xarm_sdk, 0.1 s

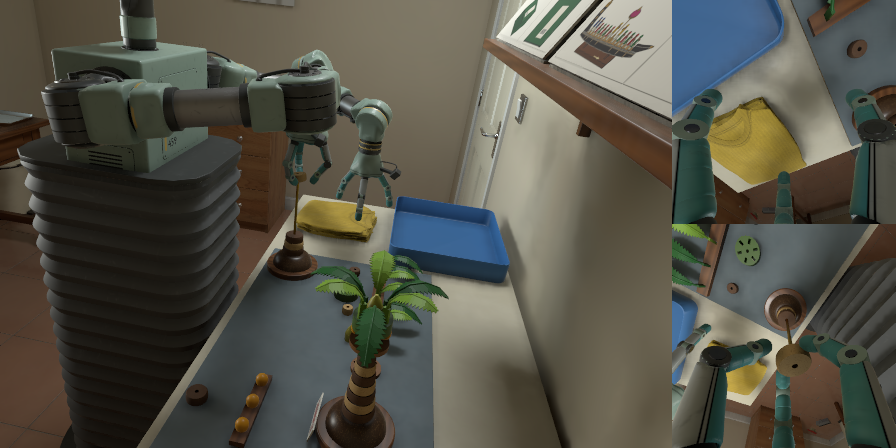R 346 119 258, -2 -1 -100, -100 -1 2, 37, tips 0 -24 146, 26 13 146, -24 12 146. L 479 293 141, 0 0 -100, 0 -100 0, 142, tips 0 82 147, 71 -41 147, -71 -41 147. Base. Camera 571 -909 648, -12 89 -43, 98 18 10
right.set_servo_cartesian([345.5, 119.2, 258.5, 178.7, -0.6, -89.7])
right.set_gripper_position(223)
right.move_thumb(0.0, -24.1, 145.5)
right.move_index(26.0, 13.3, 146.4)
right.move_middle(-23.8, 12.1, 146.0)
left.set_servo_cartesian([479.5, 292.8, 141.2, 179.9, 0.0, 0.1])
left.set_gripper_position(850)
left.move_thumb(0.0, 82.0, 146.6)
left.move_index(71.1, -41.0, 146.5)
left.move_middle(-71.1, -41.0, 146.5)
base.move(0.0, 0.0, 0.0)

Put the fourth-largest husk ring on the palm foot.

right.set_servo_cartesian([346.5, 119.3, 238.1, 174.4, -0.6, -89.6])
right.set_gripper_position(134)
right.move_index(21.4, 12.6, 145.2)
right.move_middle(-19.2, 11.2, 145.2)
left.set_servo_cartesian([479.9, 292.7, 140.9, 180.0, 0.1, 0.0])
base.move(0.0, -0.1, 0.0)
